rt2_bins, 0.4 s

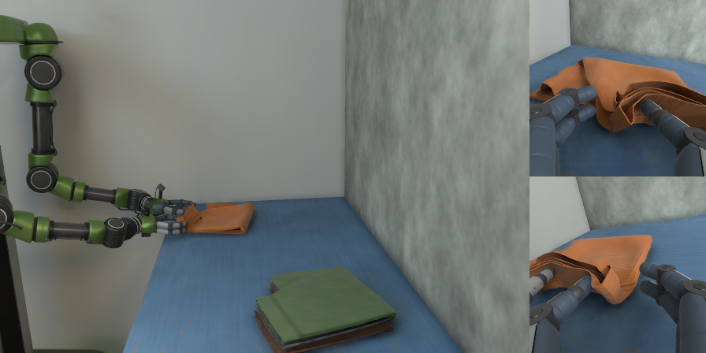R 554 81 840, 94 34 -11, 33 -94 -7, 50, tips 0 -34 146, 12 33 147, -12 33 147. L 556 230 841, 99 -2 -10, -1 -100 7, 50, tips 0 34 145, 12 -33 146, -12 -33 146. Base. Camera 929 -1550 1408, -5 97 -24, 100 4 -3

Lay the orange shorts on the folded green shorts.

0 118 128 134 123 145 125 153 128 128 128 128 128 128 128 128 128 117 128 134 128 146 125 154 128 128 128 128 128 128 128 128 128 128 128 128
